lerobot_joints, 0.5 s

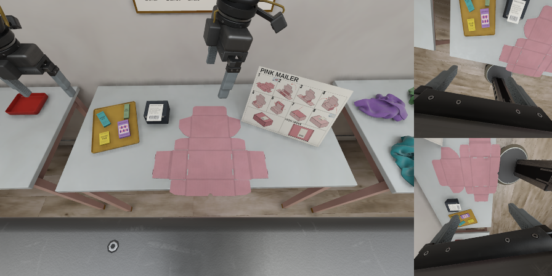R joints 121 12 -98 103 -69 31 -95, 464 -24 543, -3 19 -98, -98 -21 -1, 110. L joints -34 138 24 111 -56 28 144, 471 423 483, 0 0 -100, 0 -100 0, 110. Torso joints 929. Base. Head 0 59. Camera 118 0 829, 52 0 -86, 0 -100 0
{"right_j1.pos": 121.1, "right_j2.pos": 12.4, "right_j3.pos": -97.7, "right_j4.pos": 103.0, "right_j5.pos": -69.5, "right_j6.pos": 30.6, "right_j7.pos": -95.4, "right_grip.pos": 100, "left_j1.pos": -34.0, "left_j2.pos": 137.8, "left_j3.pos": 23.7, "left_j4.pos": 110.7, "left_j5.pos": -56.4, "left_j6.pos": 28.2, "left_j7.pos": 143.5, "left_grip.pos": 100, "t1.pos": 929.2, "forward.pos": 0.0, "left.pos": 0.0, "turn_left.pos": 0.0, "pan.pos": 0.0, "tilt.pos": 59.0}

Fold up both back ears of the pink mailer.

{"right_j1.pos": 111.8, "right_j2.pos": 13.7, "right_j3.pos": -99.1, "right_j4.pos": 95.7, "right_j5.pos": -68.1, "right_j6.pos": 23.4, "right_j7.pos": -52.0, "right_grip.pos": 100, "left_j1.pos": -34.0, "left_j2.pos": 137.9, "left_j3.pos": 23.7, "left_j4.pos": 110.5, "left_j5.pos": -56.4, "left_j6.pos": 28.3, "left_j7.pos": 143.5, "left_grip.pos": 100, "t1.pos": 929.1, "forward.pos": 0.0, "left.pos": 0.0, "turn_left.pos": 0.0, "pan.pos": 0.0, "tilt.pos": 59.0}
